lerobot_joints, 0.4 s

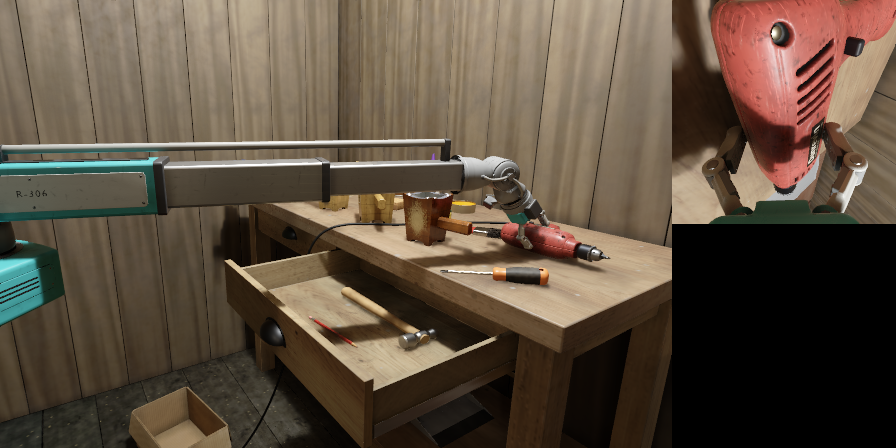R joints 64 276 266 2 -51 73, 555 -1028 203, 30 -55 -77, 57 -55 61, 62. Torso joints 576. Camera -509 -779 488, 94 21 -25, 22 -98 0
{"j1.pos": 64.1, "j2.pos": 276.3, "j3.pos": 265.7, "j4.pos": 2.2, "j5.pos": -50.8, "j6.pos": 72.7, "grip.pos": 89, "t1.pos": 575.6}

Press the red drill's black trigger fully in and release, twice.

{"j1.pos": 64.1, "j2.pos": 275.8, "j3.pos": 265.2, "j4.pos": 1.8, "j5.pos": -50.9, "j6.pos": 72.7, "grip.pos": 100, "t1.pos": 575.5}
